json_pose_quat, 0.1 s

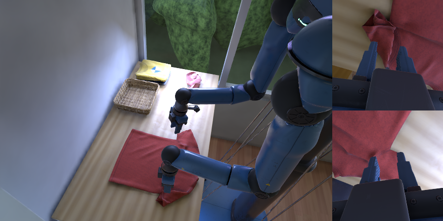R 389 -76 120, 8 7 -99, 68 -73 0, 33. L 340 212 85, -1 10 -99, 16 -98 -11, 36. Base. Camera 256 602 1036, 18 -64 -75, -95 -30 3
{"right": {"position": [0.389, -0.076, 0.120], "rotation": [0.019, -0.928, -0.368, -0.051], "gripper": 0.033}, "left": {"position": [0.340, 0.212, 0.085], "rotation": [0.053, -0.995, -0.080, 0.003], "gripper": 0.036}, "base": [0.000, 0.000, 0.000]}

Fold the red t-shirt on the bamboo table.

{"left": {"position": [0.337, 0.211, 0.074], "rotation": [0.074, -0.994, -0.084, 0.006]}}
